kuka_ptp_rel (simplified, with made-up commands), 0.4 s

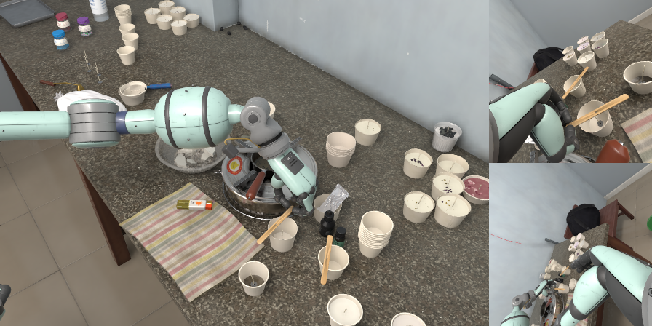R joints 22 18 -25 146 26 -76 120, 445 -5 258, 25 97 -6, 90 -25 -36, 96, tips 15 -12 123, 21 106 124, 4 106 125, -13 107 122. L joints 67 33 -39 43 70 -67 -37, 734 374 62, 1 1 -100, -85 52 0, 0, tips 17 -35 106, 19 -56 108, 7 -43 69, -10 -41 61. Torso joints 305. Camera 735 -222 743, -12 73 -68, 99 14 -3

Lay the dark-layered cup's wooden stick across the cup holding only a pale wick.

L: PTP_REL {A1 -2.84, A2 0.76, A3 1.64, A4 1.89, A5 1.08, A6 2.75, A7 1.13}
